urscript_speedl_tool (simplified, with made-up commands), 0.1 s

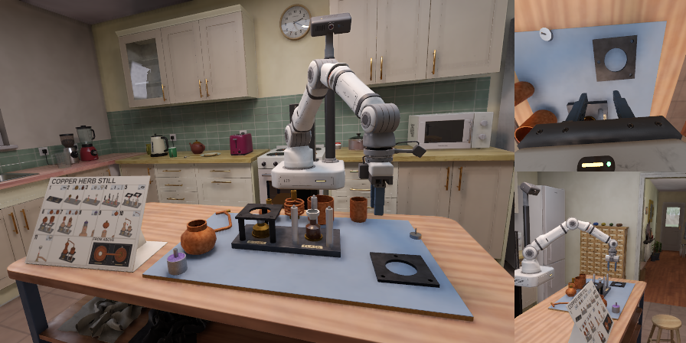R 294 246 643, -1 100 0, -26 0 -97, 47. Base. Camera 402, -1 20 98, 100 7 0

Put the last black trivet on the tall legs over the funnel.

speedl(in_tool([0.109, 0.003, 0.158, 0.00, 0.00, 0.00]), a=5)
rq_move(146)
set_base([0.000, 0.000, 0.00])
